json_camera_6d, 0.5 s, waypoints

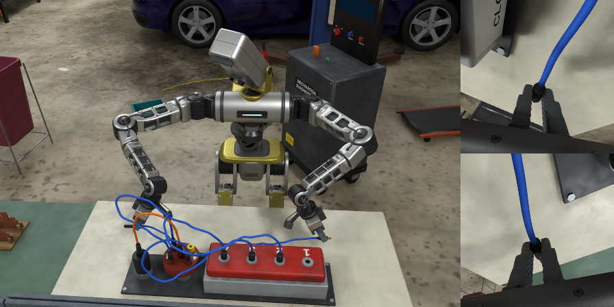R -339 264 1516, -41 73 55, -22 50 -84, 13. L 333 298 1478, 49 75 44, -10 -45 89, 15. Base. Camera 1185, -2 -81 -58
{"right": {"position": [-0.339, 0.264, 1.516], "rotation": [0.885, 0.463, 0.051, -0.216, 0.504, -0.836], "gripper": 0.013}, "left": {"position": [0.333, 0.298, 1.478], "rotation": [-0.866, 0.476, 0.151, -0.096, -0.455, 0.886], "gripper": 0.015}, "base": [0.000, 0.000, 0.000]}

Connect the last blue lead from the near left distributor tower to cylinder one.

{"right": {"position": [-0.179, 0.155, 1.476], "rotation": [0.866, 0.329, -0.375, -0.487, 0.391, -0.781], "gripper": 0.000}, "left": {"position": [0.363, 0.191, 1.444], "rotation": [-0.822, 0.442, -0.358, -0.500, -0.261, 0.825], "gripper": 0.000}, "base": [0.000, 0.000, 0.000]}
